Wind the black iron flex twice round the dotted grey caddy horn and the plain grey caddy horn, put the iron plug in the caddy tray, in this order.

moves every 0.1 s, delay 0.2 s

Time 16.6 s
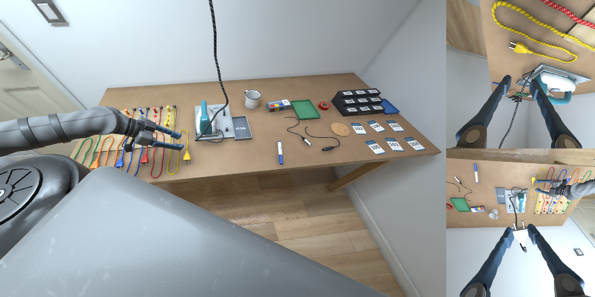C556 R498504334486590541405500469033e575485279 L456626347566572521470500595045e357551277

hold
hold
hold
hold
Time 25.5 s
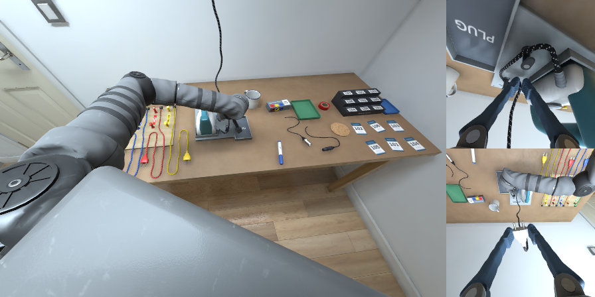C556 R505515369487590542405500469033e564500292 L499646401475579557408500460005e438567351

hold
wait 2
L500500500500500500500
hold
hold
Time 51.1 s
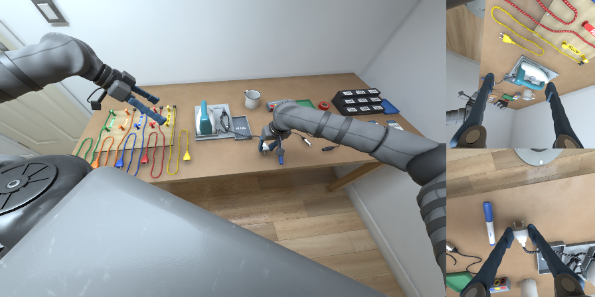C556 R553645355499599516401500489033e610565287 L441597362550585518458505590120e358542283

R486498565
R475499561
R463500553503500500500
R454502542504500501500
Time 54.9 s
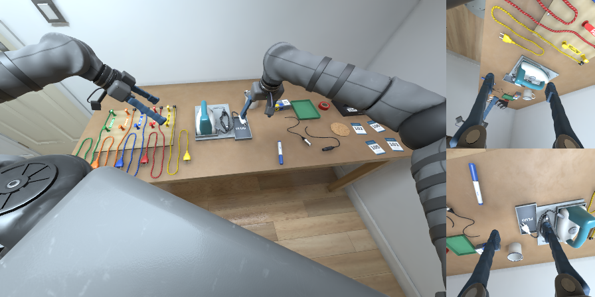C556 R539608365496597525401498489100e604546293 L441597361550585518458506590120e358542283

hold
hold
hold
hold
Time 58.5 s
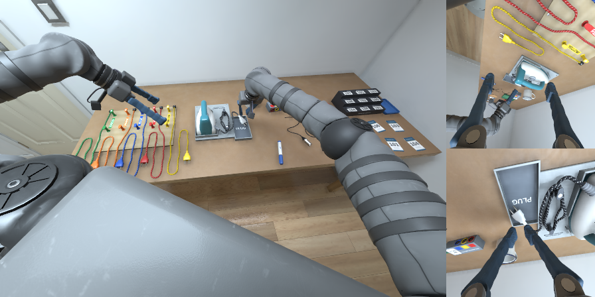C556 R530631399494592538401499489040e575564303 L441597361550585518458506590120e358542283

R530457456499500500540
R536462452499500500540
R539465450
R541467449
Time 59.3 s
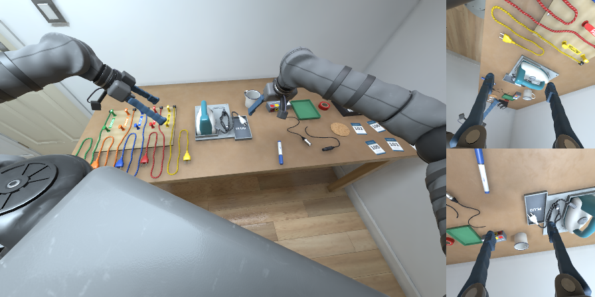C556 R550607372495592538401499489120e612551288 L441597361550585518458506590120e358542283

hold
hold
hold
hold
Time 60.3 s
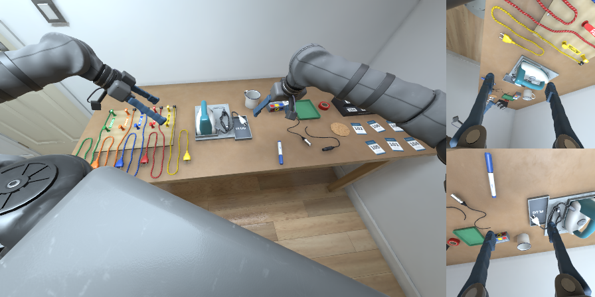C556 R551606370495593537401499489120e614550287 L441597361550585518458506590120e358542283

done
